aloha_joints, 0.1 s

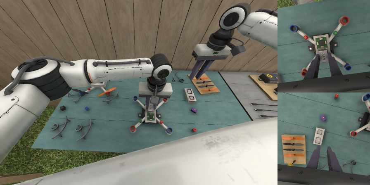R joints 87 72 -79 103 91 -98 -139, 430 -396 163, 0 0 -100, 18 98 0, 25. L joints 85 -10 -93 82 85 -87 -103, 355 -134 73, 0 0 -100, 27 96 0, 29. Torso joints 355. Base. Camera 142 -17 515, 58 -14 -80, -23 -97 0
[1.476, -0.178, -1.628, 1.439, 1.483, -1.518, -1.797, 0.22, 1.522, 1.256, -1.377, 1.794, 1.587, -1.719, -2.421, 0.19, 0.355, 0.000, 0.000, 0.000]

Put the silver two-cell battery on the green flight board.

[1.464, -0.178, -1.638, 1.436, 1.472, -1.508, -1.799, 0.14, 1.522, 1.256, -1.377, 1.794, 1.587, -1.719, -2.421, 0.19, 0.355, 0.000, 0.000, 0.000]
